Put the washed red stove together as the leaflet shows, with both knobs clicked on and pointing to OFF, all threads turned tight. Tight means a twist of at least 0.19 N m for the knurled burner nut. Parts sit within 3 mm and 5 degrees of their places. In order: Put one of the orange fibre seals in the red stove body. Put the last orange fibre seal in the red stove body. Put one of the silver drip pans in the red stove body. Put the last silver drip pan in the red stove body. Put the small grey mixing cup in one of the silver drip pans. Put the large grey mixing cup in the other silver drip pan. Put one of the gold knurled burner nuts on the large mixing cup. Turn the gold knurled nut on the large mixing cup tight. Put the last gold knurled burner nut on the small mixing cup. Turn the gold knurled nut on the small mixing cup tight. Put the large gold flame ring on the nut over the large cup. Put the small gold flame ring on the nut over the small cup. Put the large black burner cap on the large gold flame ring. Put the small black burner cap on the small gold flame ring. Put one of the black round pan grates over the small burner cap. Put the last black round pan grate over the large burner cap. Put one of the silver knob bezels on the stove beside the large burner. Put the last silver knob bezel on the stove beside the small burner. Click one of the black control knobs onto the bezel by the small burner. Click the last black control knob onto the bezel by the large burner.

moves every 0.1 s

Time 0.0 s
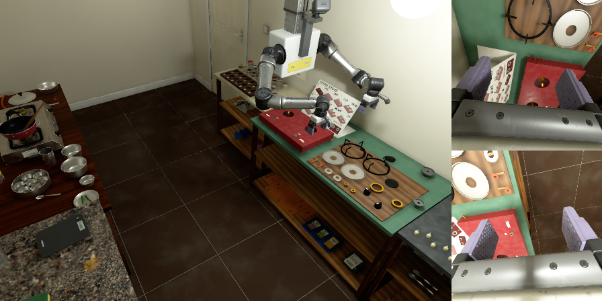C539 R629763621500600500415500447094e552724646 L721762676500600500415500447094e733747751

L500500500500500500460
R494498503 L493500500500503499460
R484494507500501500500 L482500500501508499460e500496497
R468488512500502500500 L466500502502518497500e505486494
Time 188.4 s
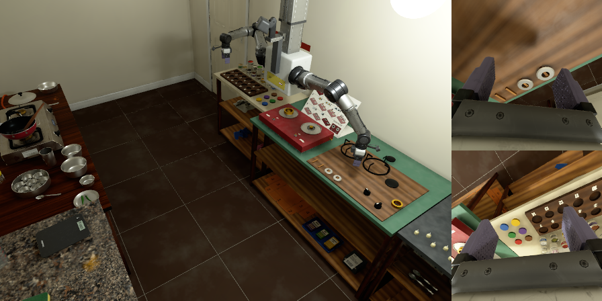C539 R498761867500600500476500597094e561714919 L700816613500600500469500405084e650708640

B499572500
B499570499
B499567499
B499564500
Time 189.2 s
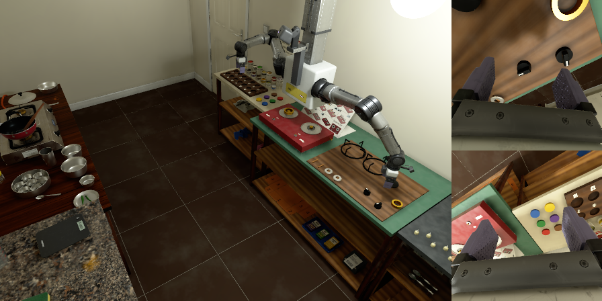C539 R526761823500600500476500597094e590714874 L728816568500600500469500405084e679708594

B499543500
B500539500
B500533500
B499528500
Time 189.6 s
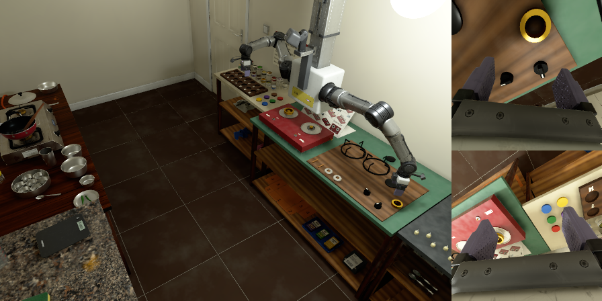C539 R533761811500600500476500597094e599714860 L735816556500600500469500405084e687708580

B499522500
B500516500
B500510500
hold
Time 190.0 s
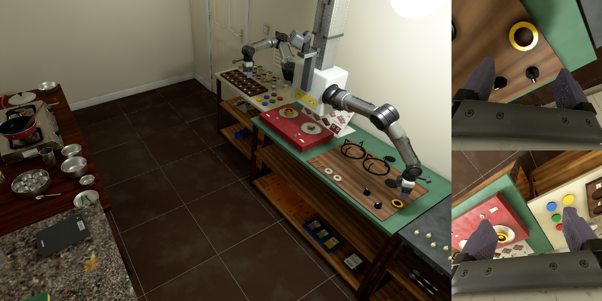C539 R537761804500600500476500597094e603714853 L739816549500600500469500405084e691708574

hold
hold
hold
hold
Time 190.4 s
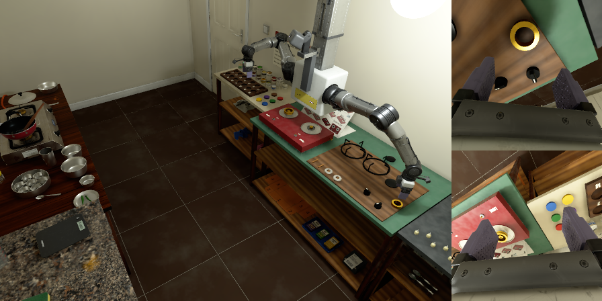C539 R537761805500600500476500597094e603714853 L739816550500600500469500405084e691708574

hold
hold
hold
L502509500500500500490
L504519501
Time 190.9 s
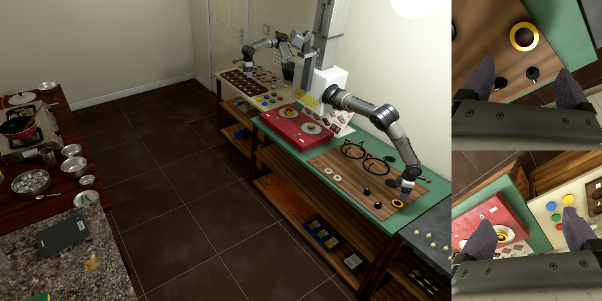C539 R537761805500600500476500597094e603714853 L739818549500600500469500405084e692709574

L506528503
L506532502
L505534501
L504534500
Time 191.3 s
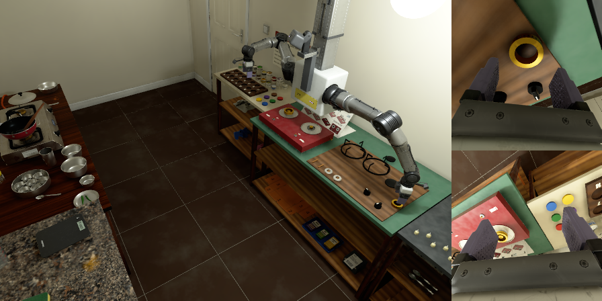C539 R537761805500600500476500597094e603714853 L741831550500600500469500405074e699719573

L502531500
L501527501
L501519500
L500512500
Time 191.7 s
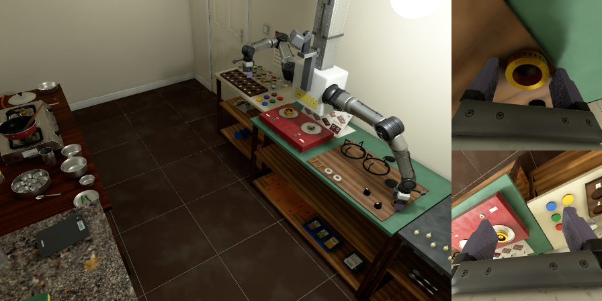C539 R537761805500600500476500597094e603714853 L742842551500600500469500405074e704727574

L500505499
hold
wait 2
L500500500500500500478
hold
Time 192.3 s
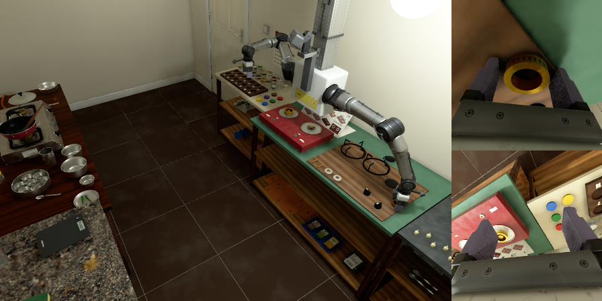C539 R537761805500600500476500597094e603714853 L742843550500600500469500405074e705728574

hold
hold
hold
hold
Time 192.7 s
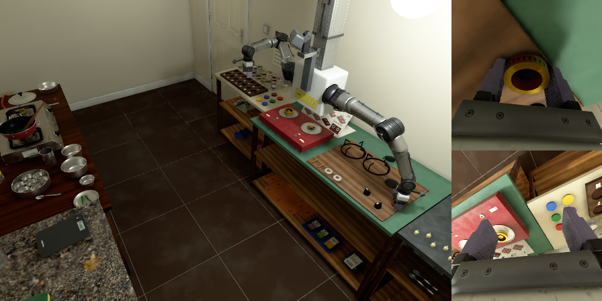C539 R537761805500600500476500597094e603714853 L742843550500600500469500405058e705728574

hold
L500500500500500500493
L500496501500500500504
L500488501
L497479507
L493471519500499500500
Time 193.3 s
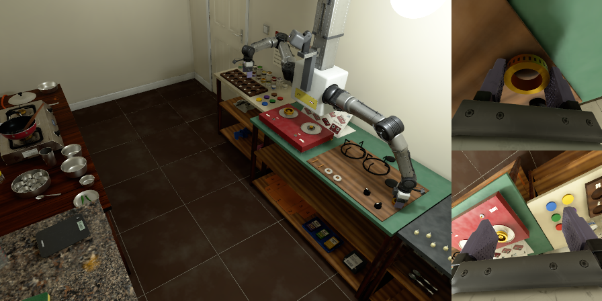C539 R537761805500600500476500597094e603714853 L742840551500600500469500405057e703724574

L489469533500498500500
L487471545500497500500
L485473551500497500500
L484474553501497500500
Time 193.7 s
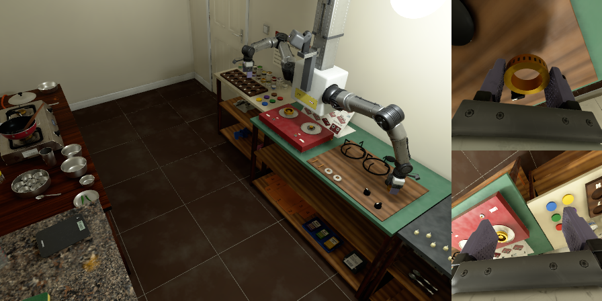C539 R537761805500600500476500597094e603714853 L736826568500600499473499404058e699708576

L484475552501496500500
L484477550
L487480542501498500500
L490485531501498500500
